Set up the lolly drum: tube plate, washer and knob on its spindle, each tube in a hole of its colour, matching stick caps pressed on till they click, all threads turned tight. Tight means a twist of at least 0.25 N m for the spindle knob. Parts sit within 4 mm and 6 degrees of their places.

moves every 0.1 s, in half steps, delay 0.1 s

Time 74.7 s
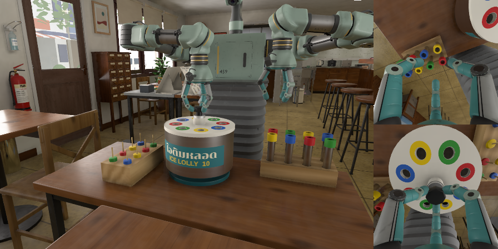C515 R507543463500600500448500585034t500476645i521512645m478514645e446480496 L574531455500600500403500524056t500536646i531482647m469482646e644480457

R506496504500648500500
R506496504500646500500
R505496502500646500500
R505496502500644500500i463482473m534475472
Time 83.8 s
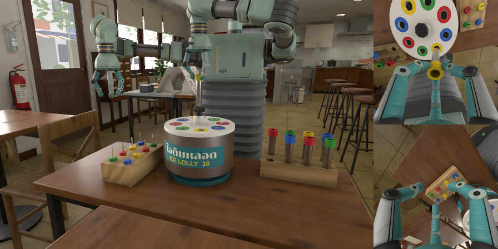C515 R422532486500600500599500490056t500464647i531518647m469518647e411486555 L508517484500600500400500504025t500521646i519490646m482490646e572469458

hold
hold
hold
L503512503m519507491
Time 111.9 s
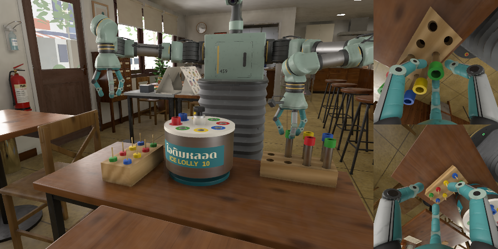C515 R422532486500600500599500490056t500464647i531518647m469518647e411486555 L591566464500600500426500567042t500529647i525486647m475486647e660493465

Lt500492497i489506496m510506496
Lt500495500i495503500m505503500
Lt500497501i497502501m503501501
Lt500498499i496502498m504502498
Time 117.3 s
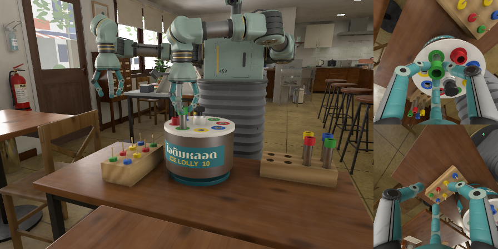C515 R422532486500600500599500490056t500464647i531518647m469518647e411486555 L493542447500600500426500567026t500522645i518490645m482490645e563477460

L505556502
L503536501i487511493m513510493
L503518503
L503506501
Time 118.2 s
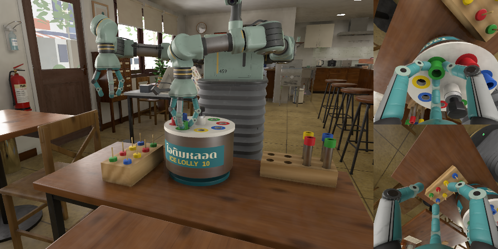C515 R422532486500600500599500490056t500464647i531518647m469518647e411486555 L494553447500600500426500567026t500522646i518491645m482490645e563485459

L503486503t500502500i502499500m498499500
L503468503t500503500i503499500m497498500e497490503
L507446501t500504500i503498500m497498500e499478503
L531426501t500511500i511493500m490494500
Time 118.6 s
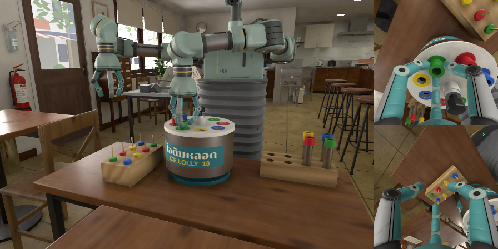C515 R422532486500600500599500490056t500464647i531518647m469518647e411486555 L494550447500600500426500567032t500526646i520489646m480489646e563483459

L559416499i510493501m490494501
L601426500500502500500
L633444498m495497501
L656466499i502499500
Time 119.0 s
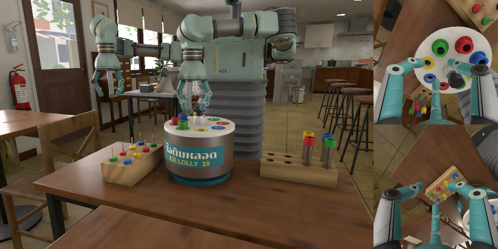C515 R422532486501600500599499490056t500464647i531518647m469518647e411485555 L504538447500600500426500568054t500536646i530483647m470483646e572476456

L666482497500502500500i501499500
L668492498502504499500
L668498498
L669500500501504497500
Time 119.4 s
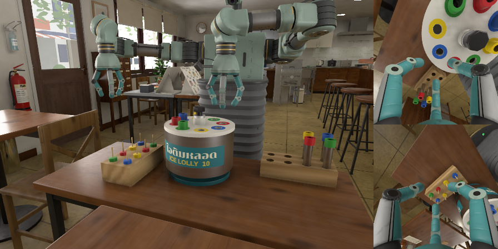C515 R422532486500600500599500490056t500464647i531518647m469518647e411485555 L530535446499600500427500569056t500536646i531482647m469482647e598471451

L669500500e655506513
L667502499
L667506499502502499500
L667512499
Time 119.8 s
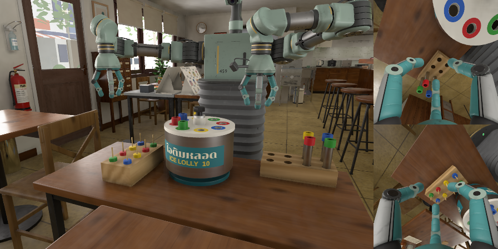C515 R422532486500600500599499490056t500464647i531518647m469518647e411486556 L557535445500600500428500570056t500536646i531482647m469482647e625472452

L667520499500504500500
L662534499
L651550499
L625570500501502497500
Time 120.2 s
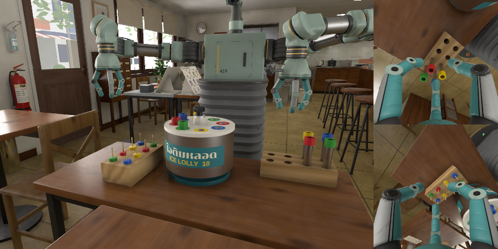C515 R422532486500600500599499490056t500464647i531518647m469518647e411486556 L584539445499600500430500571056t500536646i531482647m469482647e650475461

L595582501
L558580502
L529564502500502500500
L512540501
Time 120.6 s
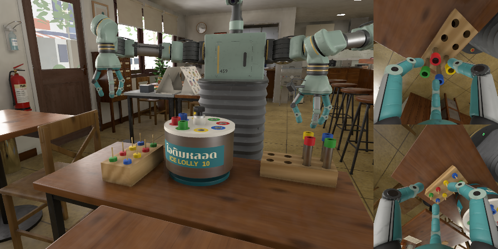C515 R422532486500600500599500490056t500464647i531518647m469518647e411486555 L599552445500600500430500572056t500536646i531482647m469482647e664482469

hold
L501506502
hold
hold
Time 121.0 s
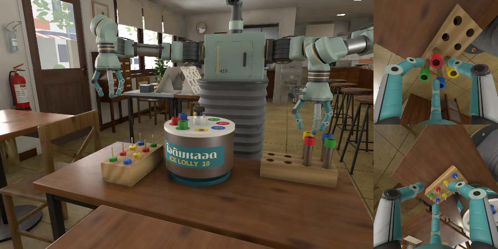C515 R422532486500600500599500490056t500464647i531518647m469518647e411486555 L600556444500600500431500572056t500536646i531482647m469482647e665485470

hold
hold
hold
L498496501
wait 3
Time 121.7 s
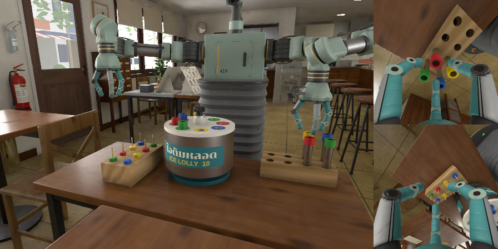C515 R422532486500600500599500490056t500464647i531518647m469518647e411486555 L599556444500600500431500572056t500536646i531482647m469482647e665485469

L499520503t500497501i496502500m504502500
L499542503t500496501i496503500m505502500
L499558503t500496500i496503500m505502500
L500554500t500499500i499501500m502501500
L501538502t500494498i493504498m507504498
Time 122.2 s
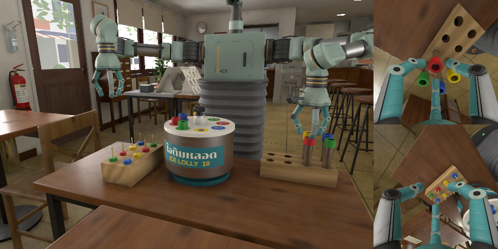C515 R422532486500600500599500490056t500464647i531518647m469518647e411486555 L599561445500600500431500572048t500533647i528484647m473484647e664487469

Lt500497500i498501500m501501500
Lt500494499i493504498m507504498
Lt500501501i501499501m498499501
Li502499501
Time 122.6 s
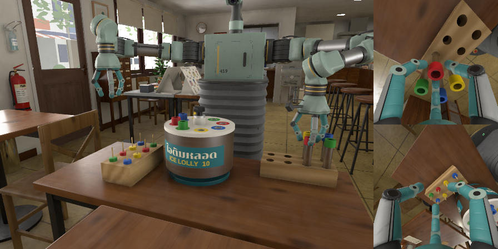C515 R422532486500600500599500490056t500464647i531518647m469518647e411486555 L599566444500600500431500572039t500528646i524487646m476486646e663490468

hold
Lt500492500i496502500m504502500
Lt500489500i493504500m508505500
Lt500498499i497502499m503502499
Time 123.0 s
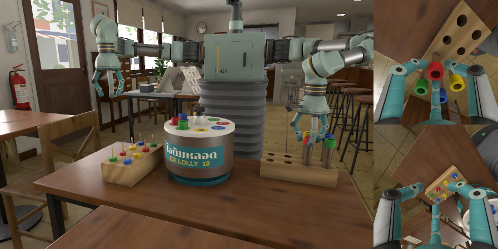C515 R422532486500600500599500490056t500464647i531518647m469518647e411486555 L599566445500600500431500572041t500528647i525486647m475486647e663490468

Lt500494497i490506496m510506496
Lt500489495i484509492m516509492
Lt500485494i480511490m519511490
L503484501i482510491
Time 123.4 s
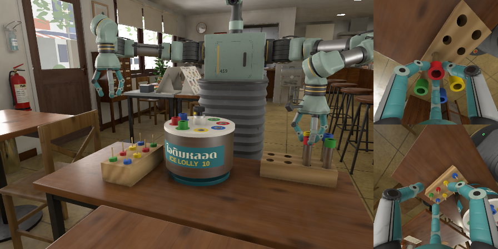C515 R422532486500600500599500490056t500464647i531518647m469518647e411486555 L599566445500600500431500572027t500522646i518490645m482489645e663490468

L503460501t500486494m517510491
L501426502
L501390502
L495362502
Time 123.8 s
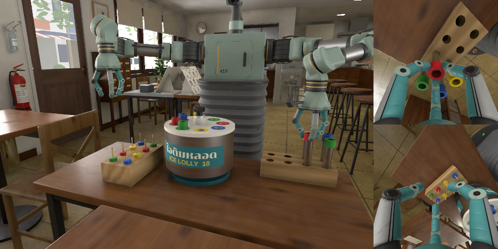C515 R422532486500600500599500490056t500464647i531518647m469518647e411486555 L599562444500600500431500572025t500521646i518490645m482490645e664488469

L486342504
L469338510
L450340516
L423354524
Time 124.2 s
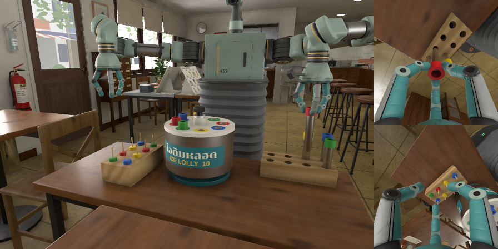C515 R422532486500600500599500490056t500464647i531518647m469518647e411486555 L597538445500600500431500572025t500521646i518490645m482489645e663476470

L398374531
L374402538e384424458
L356432542e366440453
L344458545m516511492
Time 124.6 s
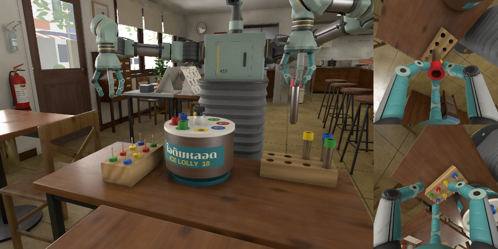C515 R422532486500600500599500490056t500464647i531518647m469518647e411486555 L582517449500600500431500572025t500521646i518490645m482489645e650463465

L339480547
L337494548
L339500547i484511492m517511491
L349506545
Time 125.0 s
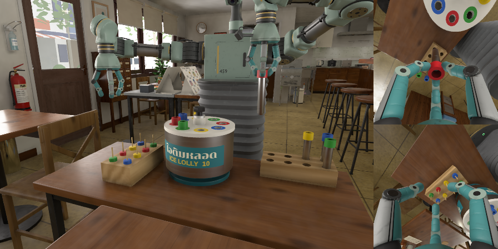C515 R422532486500600500599500490056t500464647i531518647m469518647e411486555 L556512456501600500431500572025t500521646i517490645m482490646e626457458

L366510539
L401520530
L442532518
L476534509
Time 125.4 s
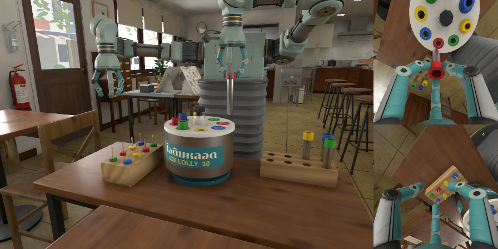C515 R422532486500600500599500490056t500464647i531518647m469518647e411486555 L532513462501600500431500572025t500522646i518490646m482490646e602456455

L495524504
L502510504
hold
hold
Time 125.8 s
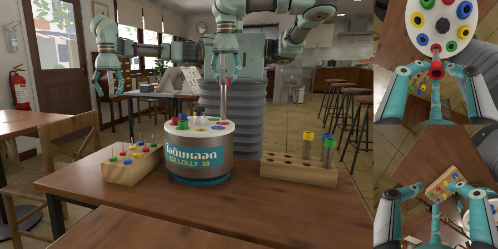C515 R422532486500600500599500490056t500464647i531518647m469518647e411486555 L529518463500600500431500572025t500522646i518490646m482490646e599459454

hold
L501512502
L500526500
L500542500
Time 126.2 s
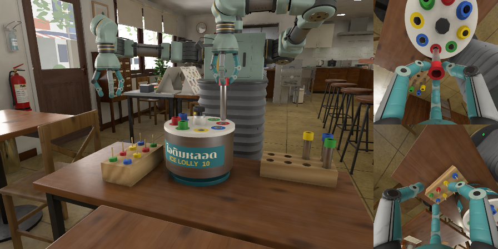C515 R422532487500600500599499490056t500464647i531518647m469518647e411486555 L529519463500600500431500572025t500522646i518490646m482490646e599461454

L501552502
L503570503
L505588502
L507604501
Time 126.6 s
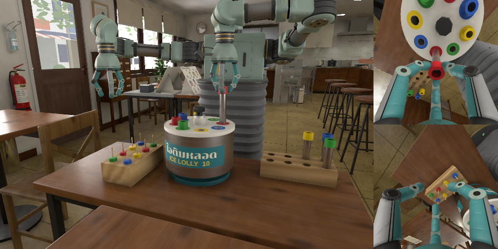C515 R422532486500600500599500490056t500464647i531518647m469518647e411486555 L528527463500600500431500572025t500522646i518490646m482490646e598465453

L504608500
L505598502
L503580503
L503556503i484511490m516511491
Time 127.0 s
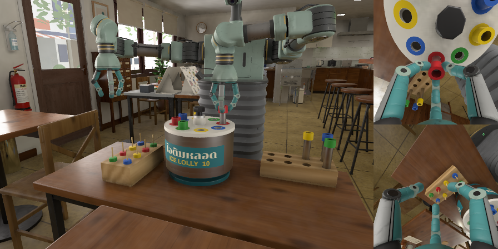C515 R422532486500600500599500490056t500464647i531518647m469518647e411486555 L529544463500600500431500572025t500522646i518490646m482490646e598476450

L501536502
L503518501
L503508501
hold
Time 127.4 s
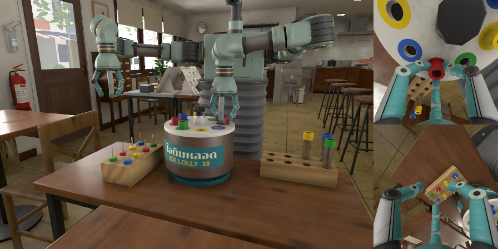C515 R422532486500600500599500490056t500464647i531518647m469518647e411486555 L529553463500600500431500572025t500522646i518491645m482490646e597482449

hold
L503498501t500489495i488509494m512509494
L503494501t500496498i496503498m504503498
L503492501t500501500i501500500m499500500
L503486503t500502500i502499500m498499500
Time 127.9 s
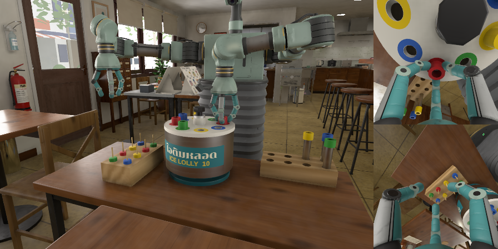C515 R422532486500600500599500490056t500464647i531518647m469518647e411486555 L529552463500600500431500572027t500523646i518490646m482490646e597482449

L505468502t500503500i502498500m497498500
L514450502t500504500i503498500m497498500e508476503
L544444500t500512500i511493500m489493500e540472501
L582450498t500510500
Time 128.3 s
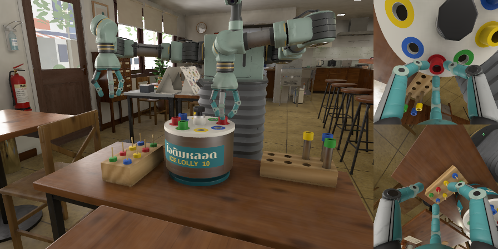C515 R422532486500600500599500490056t500464647i531518647m469518647e411486555 L530547463500600500431500572035t500527646i521488646m478488646e598479449

L625462494
L654474491
L670484493
L675490493
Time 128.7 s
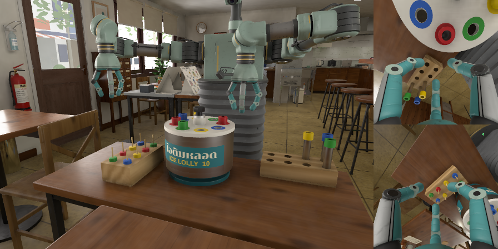C515 R422532486500600500599499490056t500464647i531518647m469518647e411485555 L553541461499600500431500572055t500536646i531483646m469482646e623475451

L673498494
L673504494
L673514494i501499501
L668524493
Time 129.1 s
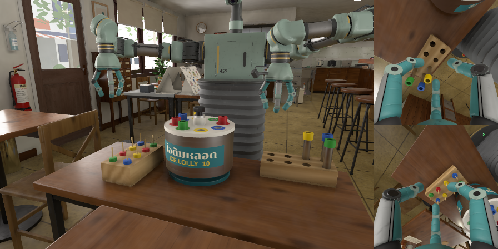C515 R422532486500600500599499490056t500464647i531518647m469518647e411485556 L578542460499600500431500572055t500536646i531482646m469482646e645475458

L649542494
L622560497
L579566499
L542562501
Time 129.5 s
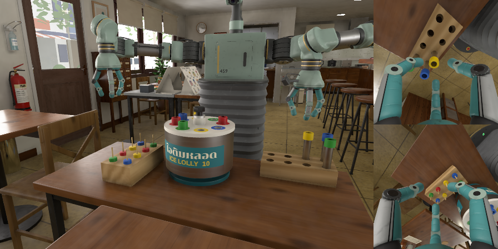C515 R422531487500600499599500490056t500464647i531518647m469518647e411485555 L601549459499600500431499572056t500536646i532482647m469482646e668481473

L515542500
hold
hold
hold
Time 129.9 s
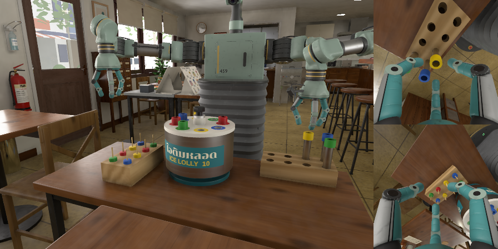C515 R422532486500600500599500490056t500464647i531518647m469518647e411485555 L605556458500600500431500572056t500536646i532482647m469482646e672485476

L502498504
hold
L501510502t500496501i495503500m504502501
L503532501
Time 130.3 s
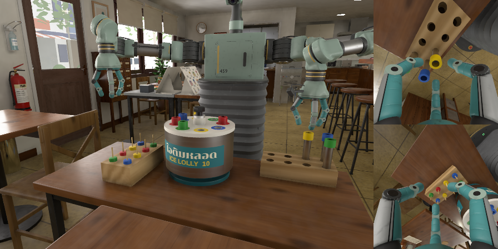C515 R422532486500600500599500490056t500464647i531518647m469518647e411485555 L605556459500600500431500572056t500536646i532482647m469482646e672485476

L503550501t500496500m504502500
L503556503t500497499i497502499
L503544503t500492498i491505497m509505497
L502526504t500496499i495503498m505503498
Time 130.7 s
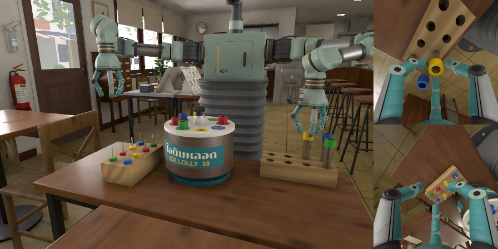C515 R422532486500600500599500490056t500464647i531518647m469518647e411485555 L605564458500600500431500572046t500531646i527485647m473484646e671488475

L501510502t500492497i490506496m511506496
Lt500503501i503498502m497498502
hold
Li506496503
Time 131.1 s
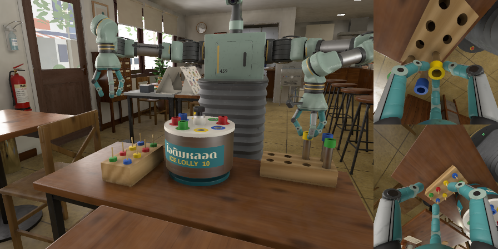C515 R422532486500600500599500490056t500464647i531518647m469518647e411485555 L605566458500600500431500572034t500526645i521488645m479488645e671490475

Li503498501
hold
Lt500496500i496503500m504502500
Lt500489500i492505500m505503500
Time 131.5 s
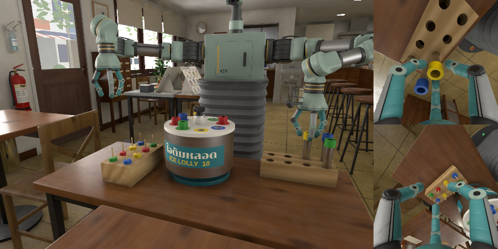C515 R422532486500600500599500490056t500464647i531518647m469518647e411485555 L605566458500600500431500572042t500530646i525485647m475485647e671490475

Li495503500
Lt500495500i495503500m505503500
Lt500501500i499501500m502502500
Lt500495497i492505496m508505496
Lt500488495i485509492m514508493
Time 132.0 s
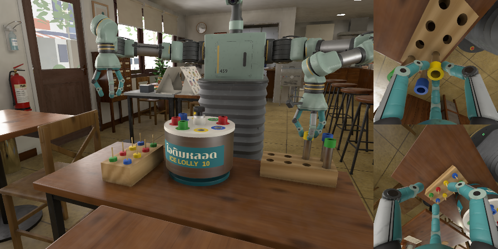C515 R422532486500600500599500490056t500464647i531518647m469518647e411485555 L605566459500600500431500572029t500522647i520489647m479488647e671490475

Lt500483492i480511488m519511489
L501494502t500484493i481511490m518510490
L501474502
L501448502
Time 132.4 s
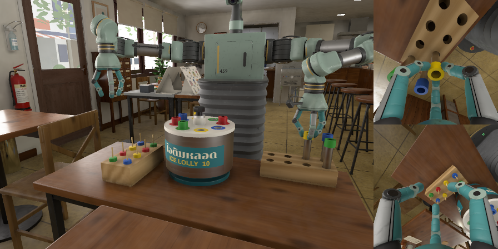C515 R422532486500600500599500490056t500464647i531518647m469518647e411485555 L605566458500600500431500572026t500520646i518489646m481489646e671490475

L501410502
L498380501
L488356499
L477344497e477422493
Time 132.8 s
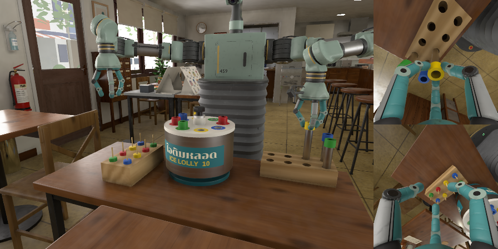C515 R422532486500600500599500490056t500464647i531518647m469518647e411485555 L605555458500600500431500572026t500520646i518489646m481489646e672485477

L454346495e454414477
L431354490
L404372487
L382390482
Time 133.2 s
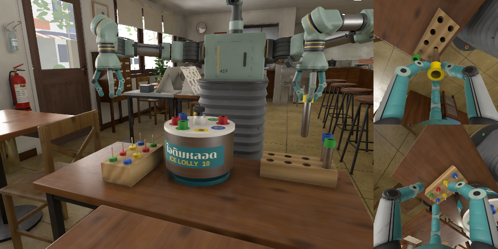C515 R422532486500600500599500490056t500464647i531518647m469518647e411486555 L599530457500600500431500572026t500520646i518489646m481489646e667472474

L363414479
L351436478
L344458477
L342474476i483512490m517511490
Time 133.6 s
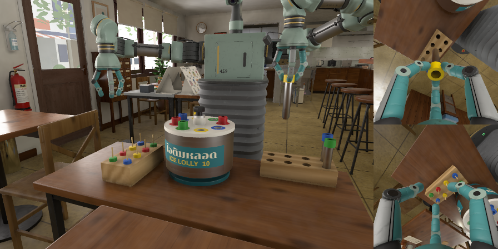C515 R422532486500600500599500490056t500464647i531518647m469518647e411486555 L578514453500600500431500572026t500520646i518489646m481489646e647460464

L339486475
L339494475
L339498475
L339500475
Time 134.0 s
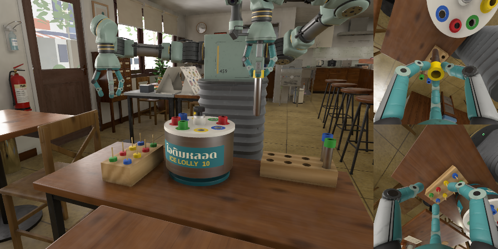C515 R422532486500600500599500490056t500464647i531518647m469518647e411486555 L551511449501600501431500572026t500520646i518490646m481489646e621456457

L341504474
L345506474
L362510477
L385514480m516512491
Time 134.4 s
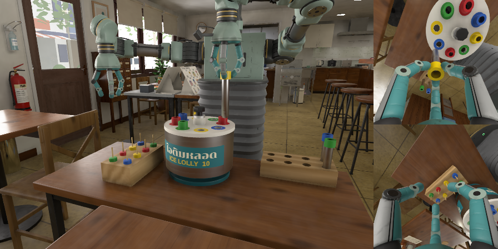C515 R422532486500600500599500490056t500464647i531518647m469518647e411486555 L524512444501600501431500572026t500520646i518490646m481489646e593456457

L425526486
L461534491
L488528497
L500516500
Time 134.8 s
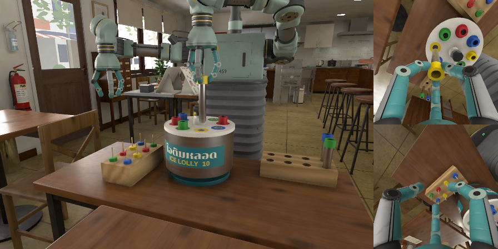C515 R421532486500600500599499490056t500464647i531518647m469518647e411486555 L508516442500600501431500572026t500520646i518490646m481489646e577459459

hold
hold
hold
hold
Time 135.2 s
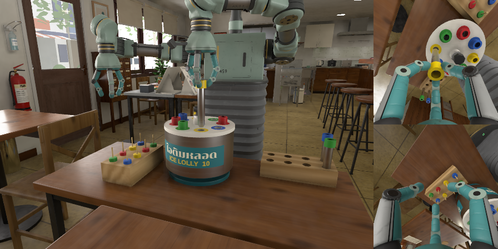C515 R422532486500600500599500490056t500464647i531518647m469518647e411486555 L508518441500600500431500572026t500520646i518490646m481489646e577461459

hold
L505498502
L507498501
hold
